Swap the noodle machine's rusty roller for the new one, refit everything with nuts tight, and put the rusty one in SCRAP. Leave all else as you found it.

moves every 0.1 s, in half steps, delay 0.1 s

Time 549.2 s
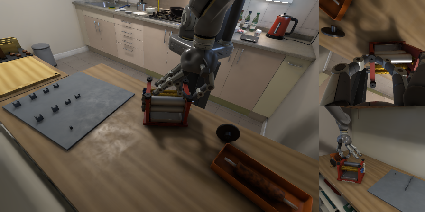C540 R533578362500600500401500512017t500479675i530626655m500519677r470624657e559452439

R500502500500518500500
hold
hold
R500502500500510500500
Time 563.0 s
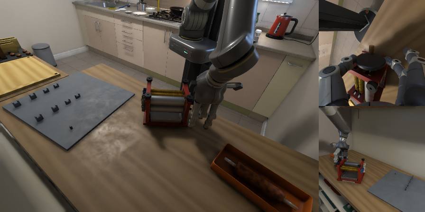C540 R544591367501588548498548412076t500446676i530595676m500546678r470595676e559472413

R487498500
hold
hold
R497500501
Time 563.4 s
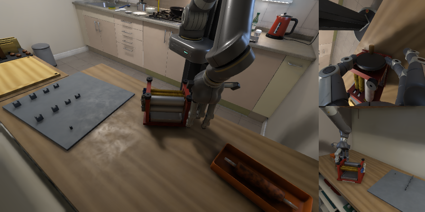C540 R542591367501588548498548412076t500446676i530595676m500546678r470595676e558472413

R500500500
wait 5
Rt500517498m500475496
Rt500501500m500499500
Rt500499500m500501500
Rt500498500m500502500
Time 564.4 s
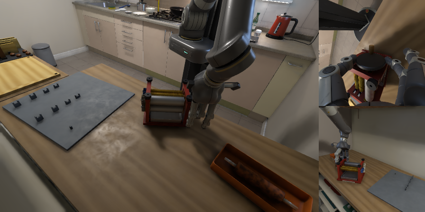C540 R542591367501588548498548412078t500445676i530595676m500547678r470595676e558472413

Rt500497501m500502500
Rm500502500
R501494498
R500480491t500497500i500510495m500506500r500510495
R501470487496500498500t500497499i500519489m500509500r500519489
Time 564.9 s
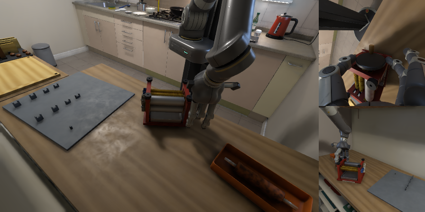C540 R542591367501588548498548412085t500441677i530595676m500550678r470595676e558472413

R500466491489500499500i500520488r500520488
R500460500480498500500t500499499i500519487r500519487
R502450505471498500500i500513491r500513491
R506438511469500501500i500508494r500508494
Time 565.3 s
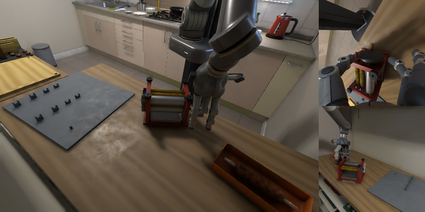C540 R542583365501592540499540408096t500439676i530615664m500558678r470615664e557466419

R512428521473500501500i500504497r500504497
R519426531482500501500
R526432539491500500500i500502498r500502498
R525444536
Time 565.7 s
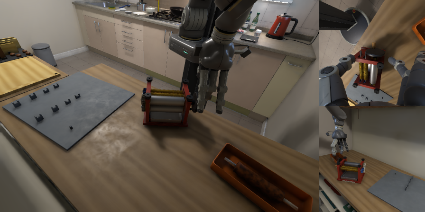C540 R545568369500598521499521402096t500439676i530623658m500558678r470623658e557451439

R521458527
R512476517i500503498r500502498
R506492507r500503497
Ri500502498
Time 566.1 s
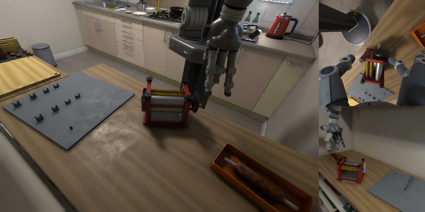C540 R549559375500598519499519402096t500439676i530623659m500558678r470622659e556446450

hold
hold
hold
hold
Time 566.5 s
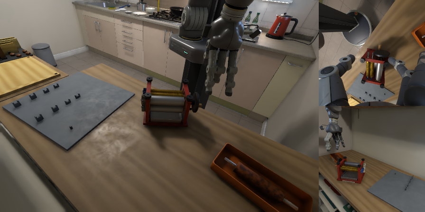C540 R550558375500598520499520402096t500439676i530625656m500558678r470622659e556446450

hold
hold
hold
hold
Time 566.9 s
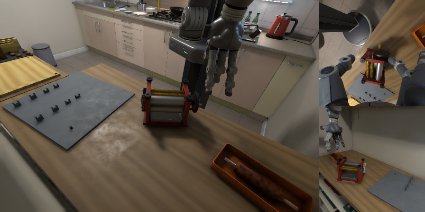C540 R550558375500598520499520402096t500439676i530625657m500558678r470622659e556446450

hold
hold
hold
hold
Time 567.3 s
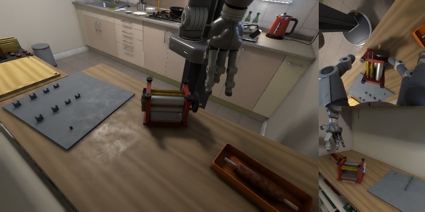C540 R550558375500598520499520402096t500439676i530625657m500558678r470622659e556446450

done
